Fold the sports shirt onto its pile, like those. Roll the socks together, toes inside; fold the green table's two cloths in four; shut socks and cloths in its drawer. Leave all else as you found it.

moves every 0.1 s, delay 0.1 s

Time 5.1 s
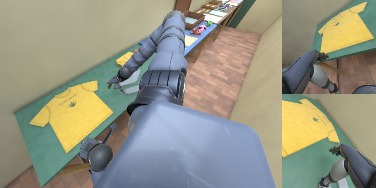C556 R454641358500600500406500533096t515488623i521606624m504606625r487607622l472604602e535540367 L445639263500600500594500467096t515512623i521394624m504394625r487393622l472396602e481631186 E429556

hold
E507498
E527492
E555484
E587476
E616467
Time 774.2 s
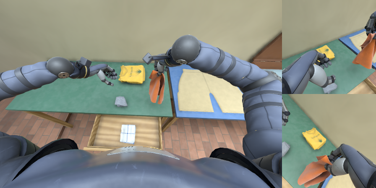C558 R523587336501600500479500598000t515541624i521556626m504556625r487550622l473551609e604564301 L463597333549586489478500402033t515477624i521429625m504429625r487428621l473426610e367555268 E503558

hold
hold
R499499500500493500500 L504505499500499499500r500501500l500501500
R498497500500486500500 L508510497500497499500
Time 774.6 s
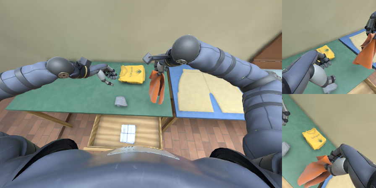C558 R523587336501600500478500598000t515541624i521556626m504556625r487550622l473551609e604564301 L463597333549586489479500402033t515477624i521429625m504429625r487428621l473426610e367555268 E503558

R498497500500483501500 L510513496500496499500
R499497500500483501500 L510513497500497499500
R499497500500483500500 L509513497500497499500
R498497500500483500500 L509512497500497499500
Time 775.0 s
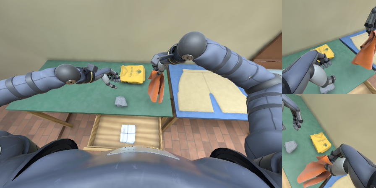C558 R522586336500600500455500589000t515541624i521556626m504556625r487550622l473551609e607564299 L467603332551586492483500401033t515477624i521429625m504429625r487429621l473427610e368557270 E503558

R497498500500483500500 L509512496500496499500
R497498500500483501500 L509513496500496499500
R498497500500483501500 L509513497500497499500
R498497500500483500500 L509513497500497499500
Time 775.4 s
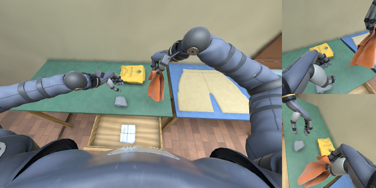C558 R521585336500600500434500575000t515541624i521556626m504556625r487550622l473551609e610564297 L471608330553585494488501401033t515477624i521429625m504429625r487429621l473427610e370561272 E503558

R498497500500483500500 L509513497500496499500
R497497500500483500500 L509513497500496499500t500499500
R498497500500483500500 L509512497500497499500t501500500i500501500
R498497500500483501500 L509512496500497499500t501500500
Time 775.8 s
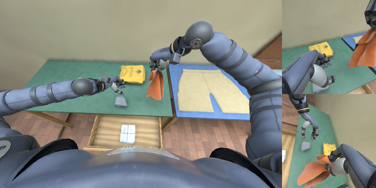C558 R520584336500600500417500556000t516541624i521556626m504556625r487550622l473551609e610565297 L475614329554584497494501400032t515477624i521429625m504429625r487429621l473427610e372566275 E503558

R498497500500483501500 L510513496500497499500
R498497500500483500500 L510513497500496499500e506511507
R498497500500483500500e495497505 L509513497500496499500t499500500
R498498500500483500500 L508513497500497499500
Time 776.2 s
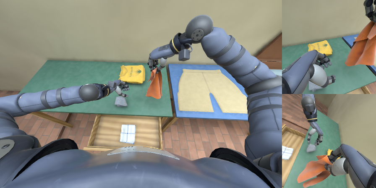C558 R519582336500600500406499533000t516541624i521556626m504556625r487550622l473551609e608565298 L479619328556583500499501400032t516477624i521430625m504429625r487429621l473427610e375572277 E503558

R497498500500483500500 L509513496499497499500
R497497500500485500500 L508511497500497499500
R499498500500490500500 L505507498500498499500
hold
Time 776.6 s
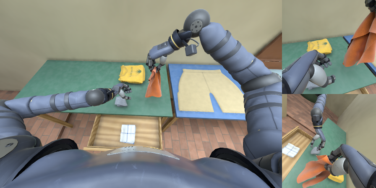C558 R518581336499600500401499510000t516541624i521556626m504556625r487550622l473551609e605564300 L483624327557582502503500400032t515477624i521430625m504429625r487429621l473427610e378577279 E503558

hold
hold
hold
hold
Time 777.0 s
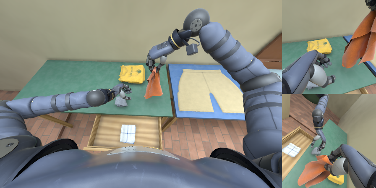C558 R518581336499600500400499509000t516541624i521556626m504556625r487550622l473551609e605564301 L483624327558582502503500400032t515477624i521430625m504429625r487429621l473427610e378578279 E503558

hold
hold
hold
hold
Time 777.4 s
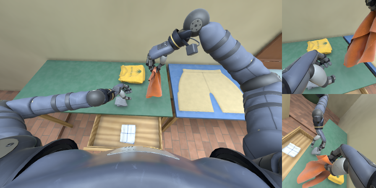C558 R518581336499600500400499509000t516541624i521556626m504556625r487550622l473551609e605564301 L483624326557582502503500400032t515477624i521430625m504429625r487429621l473427610e378578279 E503558

hold
hold
hold
hold
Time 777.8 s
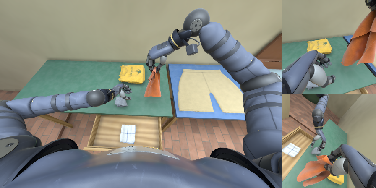C558 R518581336499600500400499509000t516541624i521556626m504556625r487550622l473551609e605564301 L483624327557582502503500400032t515477624i521430625m504429625r487429621l473427610e378578279 E503558

hold
L509500498500497500500t500497500i500501500r500501500l500501500
L518501496500495500500t501493499i500503500m500502500r500502500l500502500
L522501495500494500500t500497500i500501500m500501500
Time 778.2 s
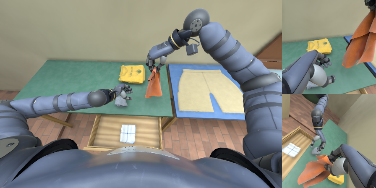C558 R518581336500600500400499509000t516541624i521556626m504556625r487550622l473551609e605564301 L486624326558582504506500400031t515475624i521430625m504429625r487429621l473427610e380579280 E503558

L522501495500494500500t501493499i500503500m500503500
L522500495500494500500t500503500i500500501m500501500
L521501495500494500500t500502500i500499500m500499500r500501500l500501500
L520501495500494500500i500499500m500501500e527518512
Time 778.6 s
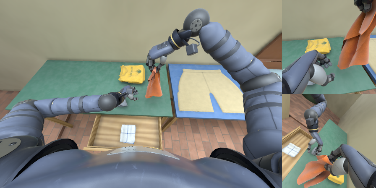C558 R518581336499600500400499509000t516541624i521556626m504556625r487550622l473551609e605564301 L495624324557582509515500401024t515472624i521432626m504432625r487431621l473429610e389589285 E503558

L521501495500494500500i500502499m501500500r500502500l500502500e528516513
L521501496500494501500t500496500i500505500m500502500
L520501496500494501500t500500501i500501500
L513500497500496500500t500495500i500502500m500502500
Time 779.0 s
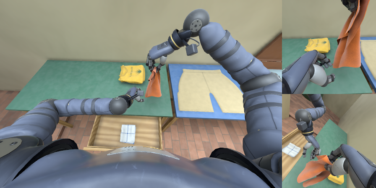C558 R518581336499600500400499509000t516541624i521556626m504556625r487550622l473551609e605564301 L503625323556582514524500403024t515472624i521435625m504432625r487433621l473430610e401596291 E503558

Lt500502500i500498500m500501500
Li500499500
hold
Lt500501500
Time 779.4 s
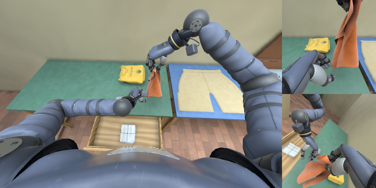C558 R518581336499600500400499509000t516541624i521556626m504556625r487550622l473551609e605564301 L506625322555582515526500403024t515473624i521433625m504433625r487433621l473431610e406599292 E503558

hold
hold
hold
hold
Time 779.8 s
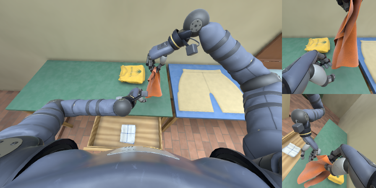C558 R518581336499600500400499509000t516541624i521556626m504556625r487550622l473551609e605564301 L505625322555582515526500403025t515473624i521433625m504433625r487433621l473431610e405599292 E503558

hold
hold
hold
hold
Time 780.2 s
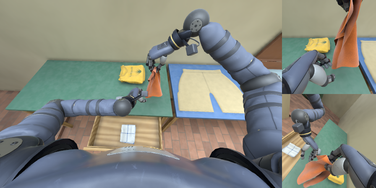C558 R518581336499600500400499509000t516541624i521556626m504556625r487550622l473551609e605564301 L506625322556582515526500403025t515473624i521433625m504433625r487433621l473431610e406599292 E503558

hold
hold
hold
hold
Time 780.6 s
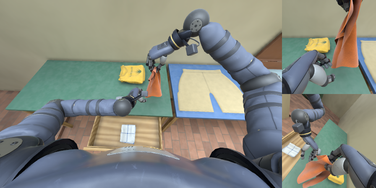C558 R518581336499600500400499509000t516541624i521556626m504556625r487550622l473551609e605564301 L506625322556582515526500403025t515473624i521433625m504433625r487433621l473431610e406599292 E503558

hold
hold
hold
hold
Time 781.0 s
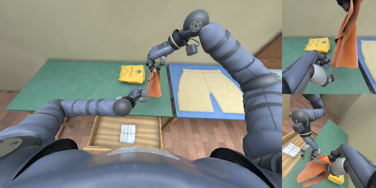C558 R518581336499600500400499509000t516541624i521556626m504556625r487550622l473551609e605564301 L505625322555582515526500403025t515473624i521433625m504433625r487433621l473431610e406599292 E503558

hold
hold
hold
hold
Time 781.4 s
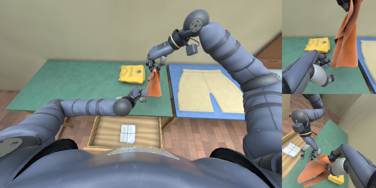C558 R518581336499600500400499509000t516541624i521556626m504556625r487550622l473551609e605564301 L505625322556582515526500403025t515473624i521433625m504433625r487433621l473431610e406599292 E503558

hold
hold
hold
hold
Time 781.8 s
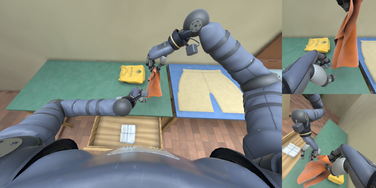C558 R518581336499600500400499509000t516541624i521556626m504556625r487550622l473551609e605564301 L506625322556582515526500403025t515473624i521433625m504433625r487433621l473431610e406599292 E503558

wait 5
L504501502
L508501505
L510501506
L510501506
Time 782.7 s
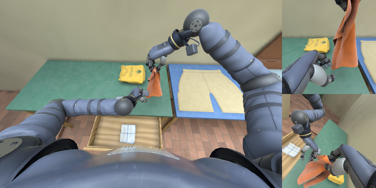C558 R518581336499600500400499509000t516541624i521556626m504556625r487550622l473551609e605564301 L507625323556582515526500403025t515473624i521433625m504433625r487433621l473431610e407600293 E503558

L510501504
L510501502
L511500501
L511501501e512501506
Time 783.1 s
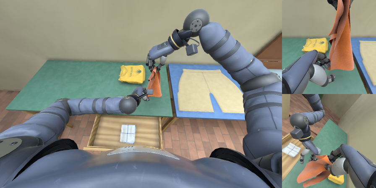C558 R518581336499600500400499509000t516541624i521556626m504556625r487550622l473551609e605564301 L511625325556582515526500403025t515473624i521433625m504433625r487433621l473431610e412601294 E503558

L511500501
L510501501
L506500501
L502500500
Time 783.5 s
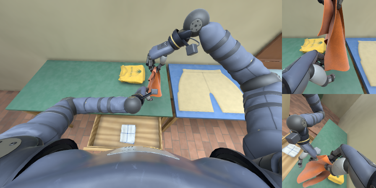C558 R518581336499600500400499509000t516541624i521556626m504556625r487550622l473551609e605564301 L516626326555582515526500403025t515473624i521433625m504433625r487433621l473431610e416602296 E503558

hold
hold
hold
hold
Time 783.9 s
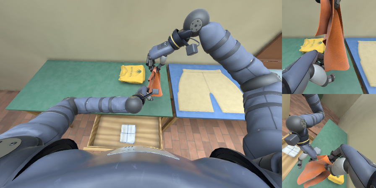C558 R518581336499600500400499509000t516541624i521556626m504556625r487550622l473551609e605564301 L517626326555582515526500403025t515473624i521433625m504433625r487433621l473431610e417602296 E503558

hold
hold
L500498501r500501500l499502500
L500497501t500495499i500503499m500501499r500503500l499504500
L500496502t500497500i500503500m500503500l500503500
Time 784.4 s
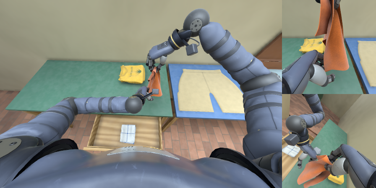C558 R518581336499600500400499509000t516541624i521556626m504556625r487550622l473551609e605564301 L517626326555582515526500403025t515473624i521433625m504433625r487433621l473431610e417602296 E503558

L500496502i500501500m500501500
Lt500494499i500503500m500502500
Lt500499500i500501500m500499500
Lt500495499i500503500m500501500r500504500l500504500
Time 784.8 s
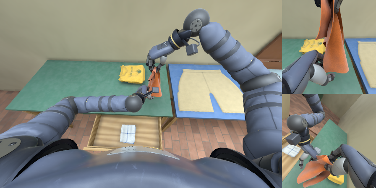C558 R518581336499600500400499509000t516541624i521556626m504556625r487550622l473551609e605564301 L517624327555582515526500403019t515469624i521436625m504435625r487436621l473434610e417601297 E503558

Lt500499501i500503500m500504500l500505500
Li500504500r500504500
Lt500499501m500504500
Lt500499500i500501500m500499500
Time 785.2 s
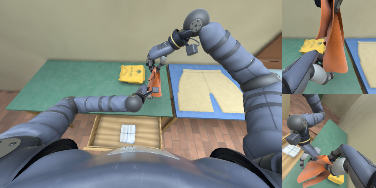C558 R518581336499600500400499509000t516541624i521556626m504556625r487550622l473551609e605564301 L517624327555582515526500403012t515466624i521440625m504438625r487440621l473438610e417601297 E503558

Lt500493498i500503499m500501500
Lt500498499i500501500m500500501r500504500l500504500
Lt500495499i500502500m500502500
Lt500499501i500502501m500505500r500505500l500506500
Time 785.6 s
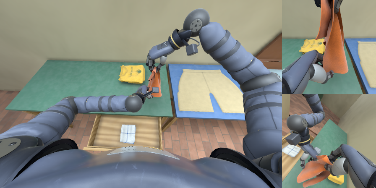C558 R518581336499600500400499509000t516541624i521556626m504556625r487550622l473551609e605564301 L517624327556582515526500403006t515462623i521442625m504439625r487442621l473440610e417601297 E503558

Li500503501m500505500r500505500l500506500
Lt500499501i500504500m500505500r500505500
Lt500497501i500506500m500505500r500505500l500506499
Lt500496500i500506499m500505500r500505500
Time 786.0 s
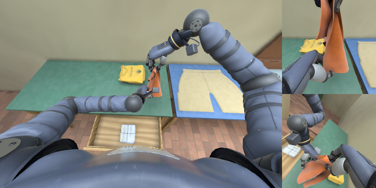C558 R518581336499600500400499509000t516541624i521556626m504556625r487550622l473551609e605564301 L517624327555582515526500403001t515461624i521445626m504445625r487448622l473447610e417601297 E503558

Lt500494500i500507499m500505500r500504500
Li500507498m500506499
Lt500495499i499504499m500502499
Lt500488496i499508497m500504498
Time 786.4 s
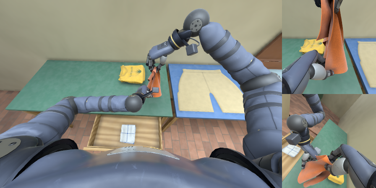C558 R518581336499600500400499509000t516541624i521556626m504556625r487550622l473551609e605564301 L517624327556582515526500403000t515462626i522447626m504448627r487453622l473451609e417601297 E503558

Lt501482494i499511496m500506497
Lt501480493i499512496
Lm501507497
Lt501480493
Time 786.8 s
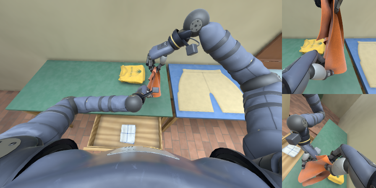C558 R518581336499600500400499509000t516541624i521556626m504556625r487550622l473551609e605564301 L517624327556582515526500403000t515461626i522448626m503448627r487453622l473451609e417601297 E503558

hold
R502499499499504500500 L495496500500501501500
R506499499499510500500 L488491500499503503500
R508500498498513501500 L484488500499505505500
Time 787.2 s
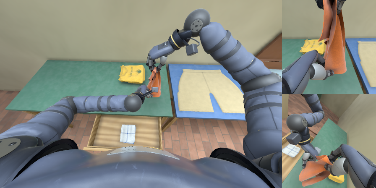C558 R518581336499600499401500513000t516541624i521556626m504556625r487550622l473551609e605564300 L515623326555582514525500403000t515461626i522449626m504448627r487453622l473451609e417601297 E503558

R508500498498514501500 L483488501499505505500
R508500498498514501500 L484488501499505505500e484483505
R508500499498514501500 L484487501500505505500e484482504
R508500499497514501500 L483487501500505505500e484483503
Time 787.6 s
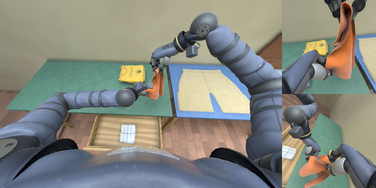C558 R522581335497600497406499533000t516541624i521556626m504556625r487550622l473551609e610564297 L508618327549586509518500402000t515461626i522449626m504448627r487453622l473451609e410595299 E503558

R509500498497514501500 L483487501499504504500e484484502
R508500498498514501500 L483488501499504504500
R508500499498514500500 L484487501499505505500
R508503498497514501500 L486485501499505505500
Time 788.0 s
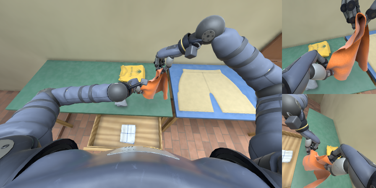C558 R525581335495600494415499552000t516541624i521556626m504556625r487550622l473551609e614564293 L500613327544590505511501401000t515461626i522449626m504448627r487453622l473451609e403588299 E503558

R507508498497514503500 L488481502499504506500
R506511497497514503500 L490479503500504506500
R507512498497514503500 L491479503500504506500
R507512497497514504500 L491479503500503506500
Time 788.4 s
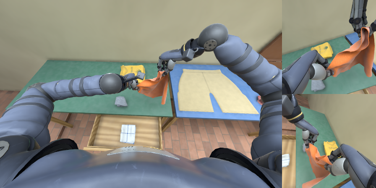C558 R528585334490599491427499569000t516541624i521556626m504556625r487549622l473551609e618565289 L495605328537593502505501400000t515461626i522449626m504448627r487453622l473451609e400581301 E503558

R507512497497514504500 L490478503500503507500
R506511497497514504500 L491478503500504507500e497479508
R506511497497514503500 L491479503500504506500
R506512497497514503500 L490479503500504506500
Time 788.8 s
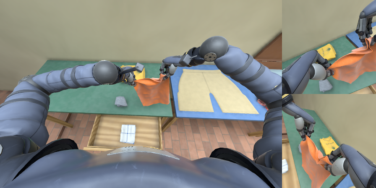C558 R531590333482598489444499583000t515541624i521555626m504556625r487549622l473551609e622567284 L491596329528596501499501400000t515461626i522449626m504448627r487453622l473451609e399573304 E503558

R506512498497514503500 L490479503499504506500
R502511498497513504500 L496478503500503505500
R497510499498511506500m501497499 L503477502500502504500
R494509499499510507500 L508476502500502504500
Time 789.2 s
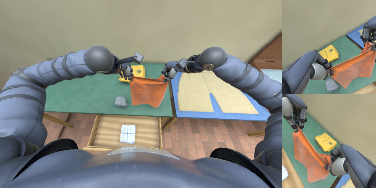C558 R532595332474596489461500592000t516541624i521555626m504555625r487549622l473551609e624570280 L488587330520598499494500400000t515461626i522449626m504449626r487453622l473451609e399566307 E503558

R493508499499511507500e501506496 L509476502500503504500
R492508499498511507500 L509476502501503503500
R491508498498510507500 L509476501501502503500e512477511
R491509498498510507500 L509477501500502503500e510470509
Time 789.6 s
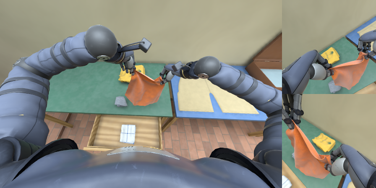C558 R528598331462592492476499597000t516541624i521555626m504555625r487549622l473551609e624573278 L491577331515599499491501400000t515461626i522449626m504449626r487453622l473451609e405559312 E503558

R491509499499511506500 L509476502500502503500e508465507
R492508499499511506500 L509476502500503503500e508466504
R492509498498511507500 L508477501500503503500e507467502
R494507498499508505500t500506498i500495498 L505483501e505475500
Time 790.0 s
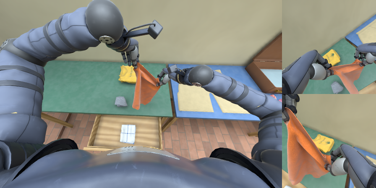C558 R524602331453588497492499600000t516541624i521555626m504554625r487549622l473551609e622578277 L495568332510600499487500401000t515460626i522449626m504449626r487453622l473451609e410546315 E503558

Rt499508497 L502491501
Rt499509497i500494498m500498499 L500497500
Rt500510496i499493497m500497499 L499499500501500500500
Rt500512496i499492497
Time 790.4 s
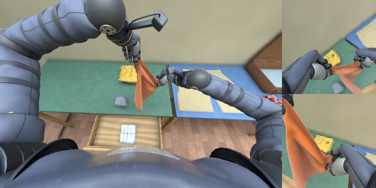C558 R523603331450586499497499600000t517541624i521556626m504554625r487549622l473551609e621581277 L496564332509600499486500401000t515460626i522449626m504449626r487453622l473451609e411539315 E503558

L500499500500500500500
R501501500i499491497
Rt500512495
Rm500496498
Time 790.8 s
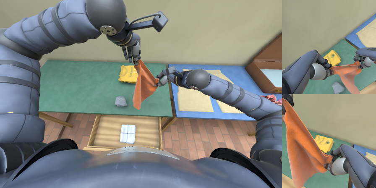C558 R523603331450586499497499600000t517542624i521556626m504554625r487549622l473551609e621581277 L496564332508600499486500401000t515460626i522449626m504449626r487453622l473451609e411539315 E503558

hold
hold
hold
hold
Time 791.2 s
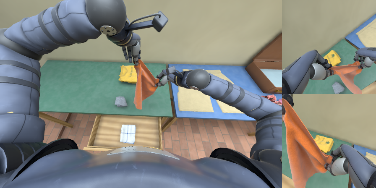C558 R523603331450586499497499600000t517542624i521556626m504554625r487549622l473551609e621581277 L496565332509600499486500401000t515460626i522449626m504449626r487453622l473451609e411539315 E503558

hold
hold
R500502500499500500500
R499503500499500501500t500509497i500493497m500498499r500501500l500501500
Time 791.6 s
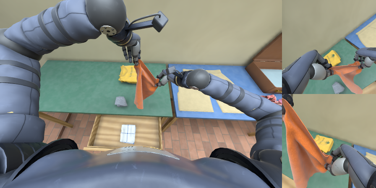C558 R523603331450586499497499600000t517542624i521556626m504554625r487549622l473551609e621581277 L496565332509600499486500401000t515460626i522449626m504449626r487453622l473451609e411539315 E503558

R498503500500500502500t499500499i500500499m500503500r500507500l499506500
R499503500t498495500i500502499m500505500r500508500l500507500
R499503499500499501500t498487501i500508500m500511500r501511500l500513500
R498503500500499502500t499490501i500505500m500505500r500506500l500507500
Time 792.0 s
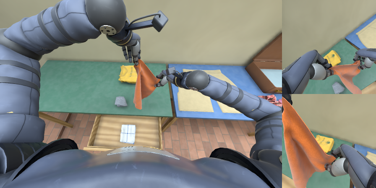C558 R522604331448585499497500600002t516540623i521557625m504557625r487556622l472557609e621582276 L496564332509600499486500401000t515460626i522450626m504449626r487453622l473451609e411539315 E503558

R500503500500500502500t500489501i500509501m500508501r500509500l500510500
R503503500500500502500t500496500i500503500m500503500r500505500l500505500
R505503499500500502500t500494500i500506500m500506500r500508500l500507500
R505504499500500502500t500498500i500502500m500503500r500504500l500503500
